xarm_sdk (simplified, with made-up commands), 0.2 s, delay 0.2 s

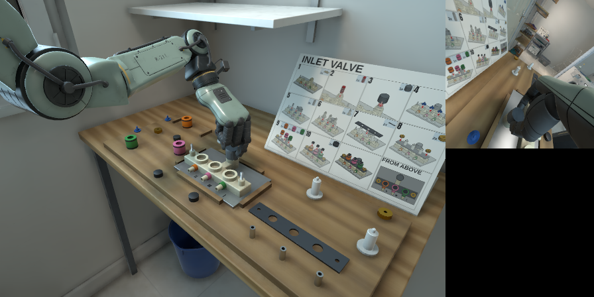R 424 -434 85, 0 0 -100, -83 -57 0, 18, tips 19 30 149, 20 80 150, 8 54 76, -14 52 68. Base. Camera -176 -351 448, 85 -8 -52, -11 -99 -2
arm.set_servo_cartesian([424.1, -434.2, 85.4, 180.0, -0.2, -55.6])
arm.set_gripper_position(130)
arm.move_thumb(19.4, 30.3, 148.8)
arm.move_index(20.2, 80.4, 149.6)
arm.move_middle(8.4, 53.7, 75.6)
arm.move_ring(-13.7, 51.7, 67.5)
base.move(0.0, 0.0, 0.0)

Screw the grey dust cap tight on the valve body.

arm.set_servo_cartesian([423.7, -435.1, 85.0, 180.1, 0.0, -25.9])
arm.set_gripper_position(153)
arm.move_thumb(19.2, 27.9, 148.8)
arm.move_index(20.1, 83.7, 149.7)
arm.move_middle(8.4, 53.7, 75.5)
arm.move_ring(-13.7, 51.8, 67.5)
base.move(-0.1, 0.0, 0.0)
